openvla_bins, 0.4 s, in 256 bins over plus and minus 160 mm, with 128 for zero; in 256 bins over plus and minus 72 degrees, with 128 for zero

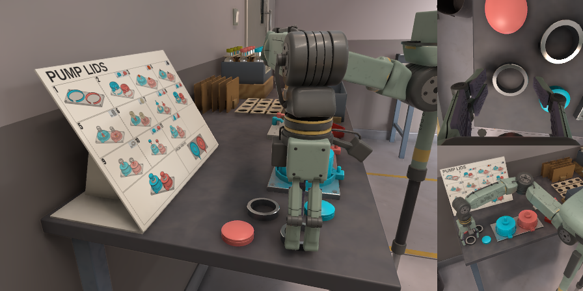R 125 120 482, 2 94 35, 17 -35 92, 72. Base. Camera 315, -2 -94 -35

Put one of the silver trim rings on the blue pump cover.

129 134 130 128 128 128 154 128 128 128
